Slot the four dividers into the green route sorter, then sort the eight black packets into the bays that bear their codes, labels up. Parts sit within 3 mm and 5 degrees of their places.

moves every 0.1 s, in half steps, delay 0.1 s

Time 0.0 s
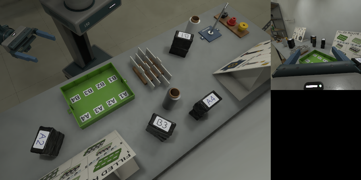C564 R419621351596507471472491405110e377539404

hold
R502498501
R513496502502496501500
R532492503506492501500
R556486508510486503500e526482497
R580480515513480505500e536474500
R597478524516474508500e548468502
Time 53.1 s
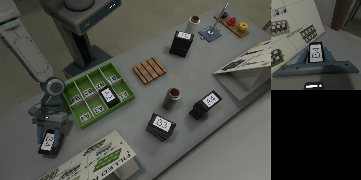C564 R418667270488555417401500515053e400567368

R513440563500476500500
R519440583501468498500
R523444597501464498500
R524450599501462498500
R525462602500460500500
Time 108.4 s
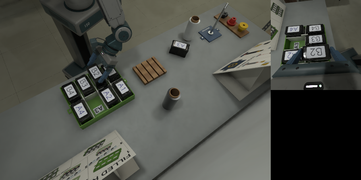C564 R458662347446575463444500583097e459538389

R500546500e515532474
R502534501498498499500e511524483
R502522501e508516488
R499514502
R500508500
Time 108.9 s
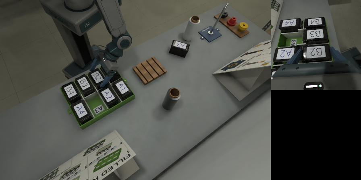C564 R458670347446575462444501583097e462544384

R500506500
hold
hold
R500500500500500500500
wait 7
R500500500500500500510
R500500500500500500504
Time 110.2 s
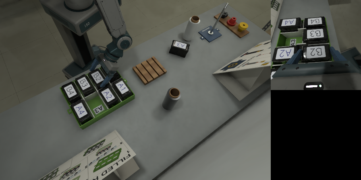C564 R458670347446575463444500583097e462544384

R500498500
R500494500
R499490502
R499480502
R502470501
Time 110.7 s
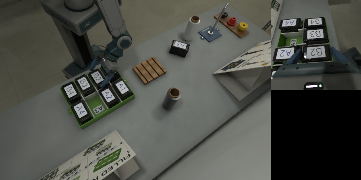C564 R458669347446575463444500583101e461543386

R509458504
R523456512501498498500
R552468526502492496500
R579486540504486497509
R595496548505484498500
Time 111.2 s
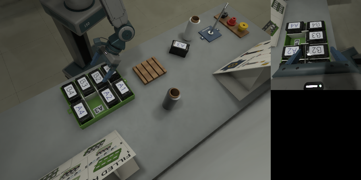C564 R465660351449577461441501581101e462536392

R601500549506484496500e535506515
R602500551506484496500e534508513
R602500551504484496500e538510514
R604500552504484496500e541512516
R604500552506484496500
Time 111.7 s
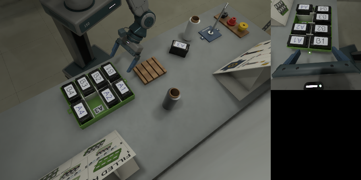C564 R489659363456580458431499572110e470538396

R602500551506482496500
R602500551505482494500
R602500551505484494500
R601502553506484496500
R604502552506484496500e543528513
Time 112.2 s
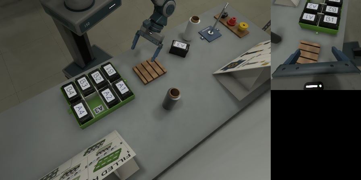C564 R518659378466584457420499560110e484543402

R604500552504482496500e543530513
R602498551504484496500
R601500553504484496500
R603502554504482496500
R601500553504482496500
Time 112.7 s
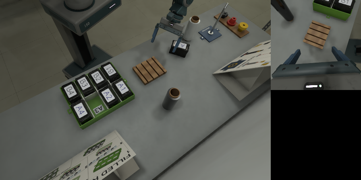C564 R545659392475586456412499547110e496552407

R598500549505484494500
R589500545504486496500
R568500534504488497500
R546500525504492497500
R521498511
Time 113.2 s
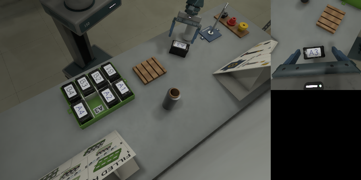C564 R567659403483589457406499535110e505560413

hold
R500500500
hold
R498504499
R496522494
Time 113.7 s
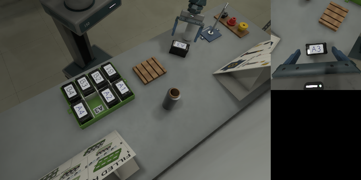C564 R569659404485589458406500535110e505561413

R496540491
R496546491e510530489
R496542494498498499500
R497536496
R497530496
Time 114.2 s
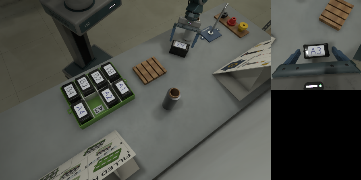C564 R568669402485589457406501534110e507567412

R499518497
hold
hold
R499500502500500500473
hold
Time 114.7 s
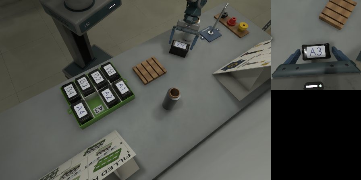C564 R568672402485589457406501534107e508568412

hold
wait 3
R498482499
R496466496
R481454484500504500500
R462458469502508501500
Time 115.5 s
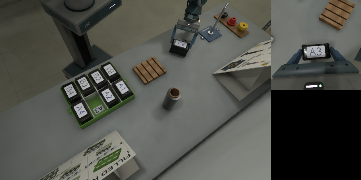C564 R567667402485589457406501534095e505564411

R442462451502510501500
R428466439500512500500
R419470434500514500500
R417472434499516502500e440456463
R417472434499514502500
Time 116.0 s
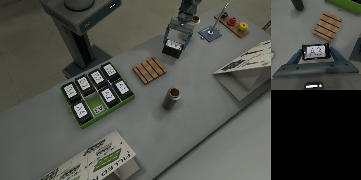C564 R550658388481589459410501543095e492551403

R417474434500514500500
R417476434500514500500
R417478434500514500500
R417480434502514501500
R415480433502514501500
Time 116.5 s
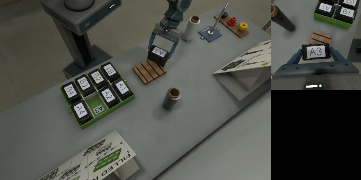C564 R531653372476589461415501553095e479543398

R416482431499514502500e443478480
R415486433499514502500e445482481
R417488434500516500500e445484484
R417488434500516500500e449486486
R416490431500514500500e451490486
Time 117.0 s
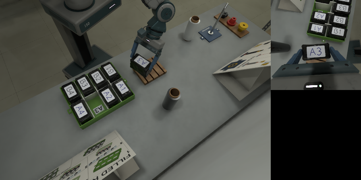C564 R507648353471589465424500565095e462536392

R416492431500514500500e452492485
R415494433500514500500e454496484
R415496433498514499500e457498483
R415500433500514500500e458504481
R415500433499514502500e461508480
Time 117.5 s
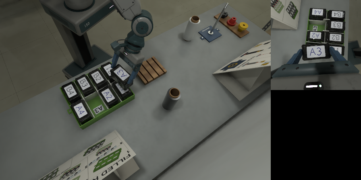C564 R487647337467589469432500573095e452535389

R417502434499514502500
R417504434500514500500
R422510436500514500500
R430516444498512499500
R459524466
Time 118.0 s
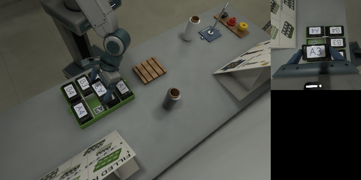C564 R463649318463589474443500582095e441540382

R482530487
R499522497
hold
hold
R499498502
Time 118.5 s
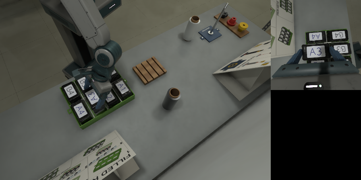C564 R460654314463589474444501583095e441542380

R499502502
R497514501500502500500
R495530502
R496546500
R500554500
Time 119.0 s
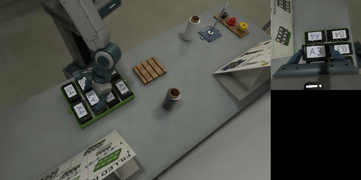C564 R459658315462589474445501583095e441544378

R502550501
R500542500
R500530500e501522485
R500522500
R500514500
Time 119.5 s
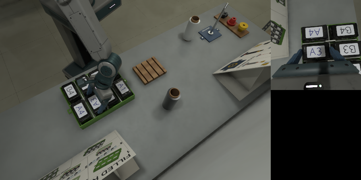C564 R459669314462589474445501583095e443551373

R502510501
hold
R500500500
hold
hold
R500500500500500500510
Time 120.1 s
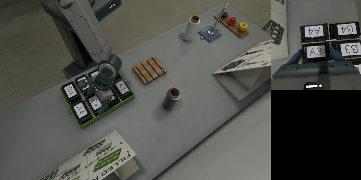C564 R459671315462589474445501583095e444552373

R500500500500500500504
R500496500
R500490500
R500482500
R500476500
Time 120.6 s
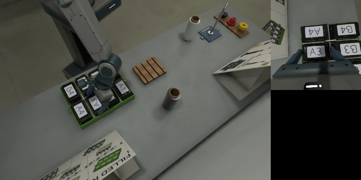C564 R459669315462589474445501583099e444551373

R502466501
R504452504
R512440508
R523430516
R534422522
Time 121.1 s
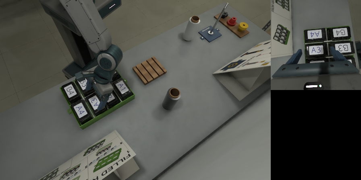C564 R461657316462589474445501583099e442545377

R539418524
R536430522
R527448518
R517470511
R507486504
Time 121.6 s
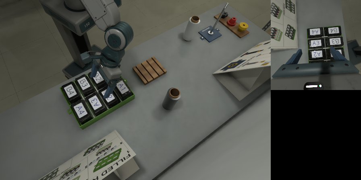C564 R469640321462589474445501583099e443535387

hold
hold
hold
R503510504497500505504
R508518506492500512500
R515530510488500519500
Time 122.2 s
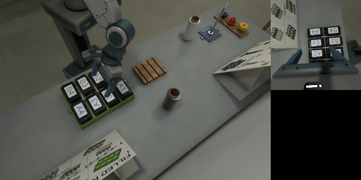C564 R470641322460588473445500583103e446536387

R521536513483500525500e558530487
R522540513481498529500
R524540514480498530500
R523538516481498529500
R521536515482500527500
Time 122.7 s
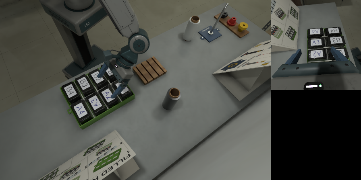C564 R475649325444574462444500583103e460543384

R515528510486500520500
R511518505491500513500
R505508503496500507500
hold
hold
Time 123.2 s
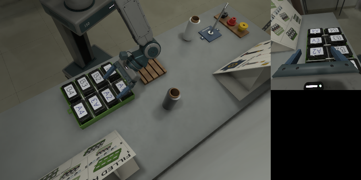C564 R478656327433559455444500583103e472552384

hold
R487510494
R476524486
R467532481
R471534483499500502500
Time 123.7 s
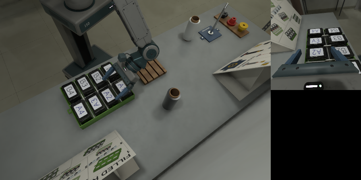C564 R475659325433559455444500583103e471555381

R483532489
R494528495
R498524499
R499524502
R500524500
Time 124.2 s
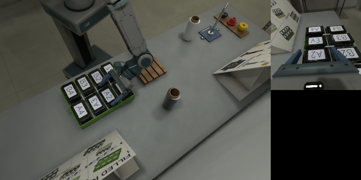C564 R472666323433559455444500583103e472559379

R502522501
R500522500499500497480
R500522500
hold
hold
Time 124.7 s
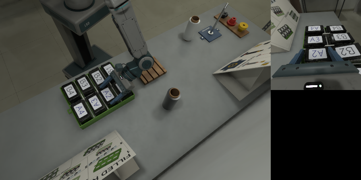C564 R472668323431557456444497583083e474562378

hold
hold
hold
R501498498
R500480500
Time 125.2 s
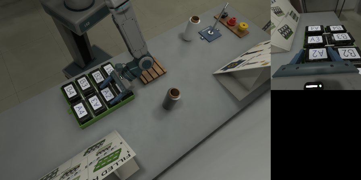C564 R472668323431557456444497583083e474562378

R494464499497496492500
R492462503500492496477e474458512
R496476500502482496500
R500492496504470497500
R502498496504464497500
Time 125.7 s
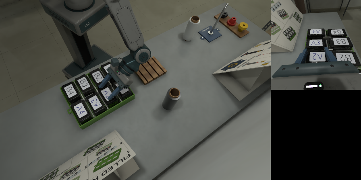C564 R471661323440560448434499575060e468552382

R502500496504464497500
R504502496505462498500
R504500497504462500500
R503500499505462498500
R504500497505462498500
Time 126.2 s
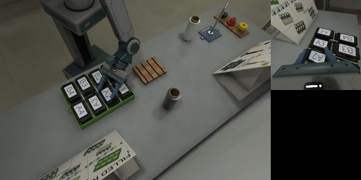C564 R472661323458563434414498552060e465547384

R504502497505464498500
R504502500504464497500
R504502500504462497500
R503500499505462498500
R502502501505462498500
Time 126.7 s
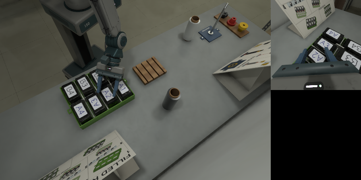C564 R473661322483566427402498520060e459542386

R504502502506462496500e447490489
R503504504506462496500e434494485
R504504502505462498500e425500480
R504504504505462498500e419504479
R504502504504462497500e413506481
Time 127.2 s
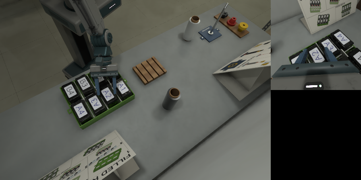C564 R474662323509570429401499486060e445539383

R503504504504462496500e410510484
R503504504506462496500e411514486
R503502504505464498500
R503502504504466497500
R503502504504474497500
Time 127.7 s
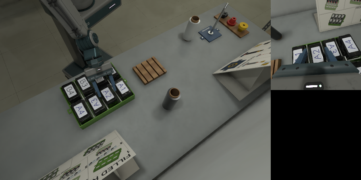C564 R475663324534572440412502452060e421542379

R498500504503482499500
R499500502501490498500
hold
hold
hold
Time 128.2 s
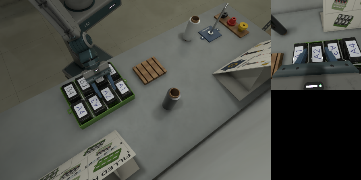C564 R474663325540572444417503445060e415543379

hold
R500504500499500502500
R502506501497500501500
R502508501497500501500
R500508500497498501500
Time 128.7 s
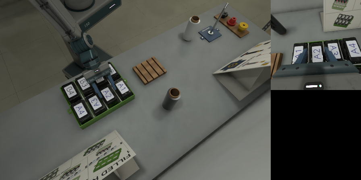C564 R474664325540572443417502445060e416544378

R500508500497498501500
R502508501497500501500
R501508503497500501500
R499510502
R498512499
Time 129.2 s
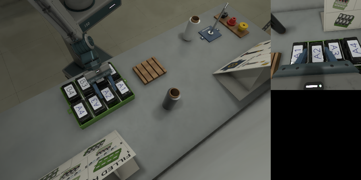C564 R475666325539571441417500444060e416546377

R500512500
R500510500
R500510500
R500510500
R500508500
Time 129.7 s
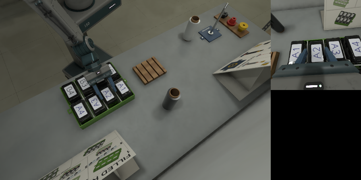C564 R475669325539571441417500444060e416548375

R500504500
hold
hold
R500500500500500500481
hold
hold
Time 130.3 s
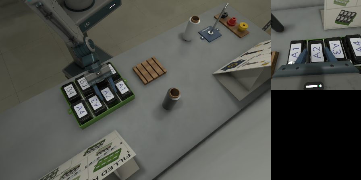C564 R475670325539571441417500444053e416549374

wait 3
R501496498
R503492495
R504494493
R505498494
R504504496
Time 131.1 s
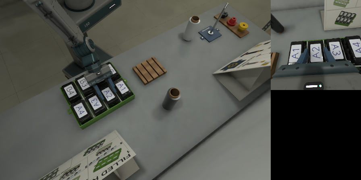C564 R475669324539571442417500444053e416549374

R501506498
R500504500
hold
hold
R500502500500500500510
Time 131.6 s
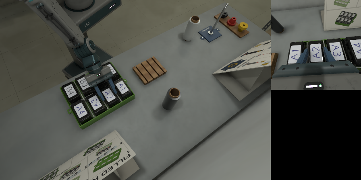C564 R475670323539571441417500444053e417550374

R500502500500500500507
hold
hold
R500498500
R500494500
R500490500
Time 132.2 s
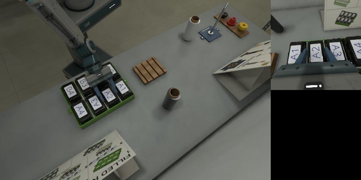C564 R475670323539571441417500444060e417550374

R500486500
R500482500
R500478500
R499472502
R497466505
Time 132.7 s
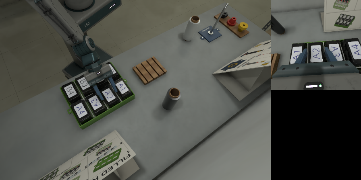C564 R476666323539571441417500444060e417547376

R492464512502502501500
R479474532507502504500
R465488556510502507500
R456498570512502508500
R452500572513502509500e496464538
